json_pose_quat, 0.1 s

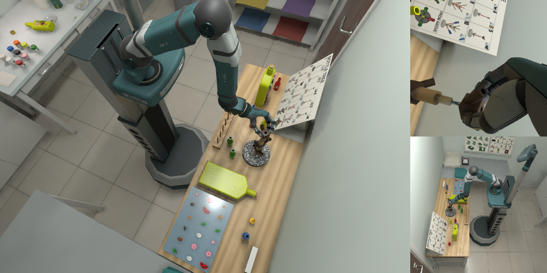R 579 35 275, 57 -46 -68, 64 77 1, 25, tips 14 26 124, 21 66 126, 4 66 125. Base. Camera 550 -421 1163, -21 35 -91, 91 41 -6
{"arm": {"position": [0.579, 0.035, 0.275], "rotation": [0.377, 0.315, 0.861, -0.131], "gripper": 0.025, "thumb": [0.014, 0.026, 0.124], "index": [0.021, 0.066, 0.126], "middle": [0.004, 0.066, 0.125]}, "base": [0.000, 0.000, 0.000]}

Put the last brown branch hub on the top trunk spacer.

{"arm": {"position": [0.578, 0.037, 0.260], "rotation": [0.385, 0.309, 0.860, -0.130], "gripper": 0.010, "thumb": [0.017, 0.046, 0.119], "index": [0.020, 0.053, 0.122], "middle": [0.004, 0.061, 0.123]}}
